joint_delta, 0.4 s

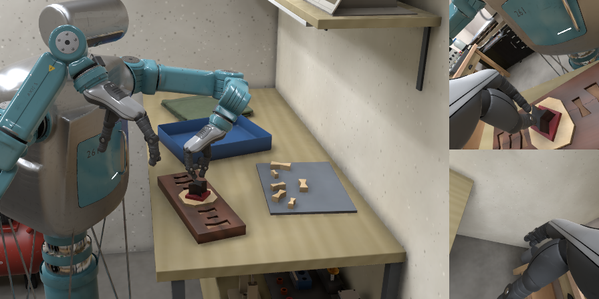R joints 98 60 -34 114 79 -115 42, 462 -329 1154, 0 0 -100, 100 0 0, 96, tips 15 -12 123, 21 106 124, 4 106 125. L joints 90 39 -76 109 114 -77 -55, 401 80 923, 0 -1 -100, 54 84 -1, 0, tips 15 -35 124, 16 -56 125, 7 -44 74. Torso joints 221. Base. Camera 1051 -1198 1588, -38 84 -38, 91 41 1

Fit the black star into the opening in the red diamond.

R501500500500500499500500 L497462498456518438403500t500493498i501505499m500500497
